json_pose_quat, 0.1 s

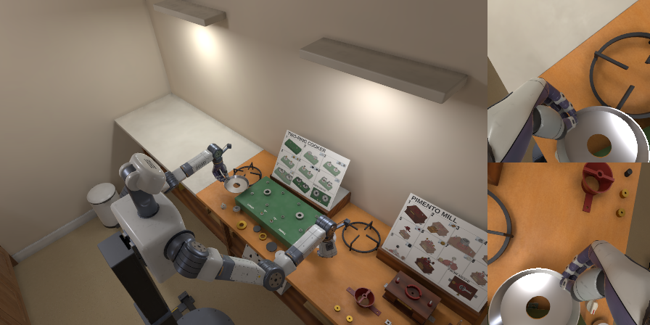R 654 -352 963, 27 51 -81, -29 -76 -58, 0, tips 16 42 124, 19 54 125, 4 51 124, -12 45 120, -28 50 109. L 621 373 963, 6 -58 -81, -1 -81 58, 0, tips 16 -41 123, 20 -53 125, 3 -51 124, -13 -48 121, -28 -50 109. Base. Camera -112 -878 2323, 43 62 -66, 76 -64 -11
{"right": {"position": [0.654, -0.352, 0.963], "rotation": [0.293, -0.934, 0.183, -0.090], "gripper": 0.000, "thumb": [0.016, 0.042, 0.124], "index": [0.019, 0.054, 0.125], "middle": [0.004, 0.051, 0.124], "ring": [-0.012, 0.045, 0.120], "little": [-0.028, 0.050, 0.109]}, "left": {"position": [0.621, 0.373, 0.963], "rotation": [0.306, 0.951, 0.004, 0.033], "gripper": 0.000, "thumb": [0.016, -0.041, 0.123], "index": [0.020, -0.053, 0.125], "middle": [0.003, -0.051, 0.124], "ring": [-0.013, -0.048, 0.121], "little": [-0.028, -0.050, 0.109]}, "base": [0.000, 0.000, 0.000]}

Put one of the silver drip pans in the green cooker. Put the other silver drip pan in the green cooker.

{"right": {"position": [0.668, -0.305, 0.974], "rotation": [0.298, -0.940, 0.146, -0.077], "thumb": [0.016, 0.070, 0.109], "index": [0.020, 0.034, 0.116], "middle": [0.004, 0.045, 0.121], "little": [-0.028, 0.051, 0.109]}, "left": {"position": [0.650, 0.325, 0.974], "rotation": [0.308, 0.951, 0.004, 0.033], "thumb": [0.018, -0.070, 0.108], "index": [0.020, -0.036, 0.117], "middle": [0.004, -0.043, 0.120], "ring": [-0.013, -0.049, 0.122]}}
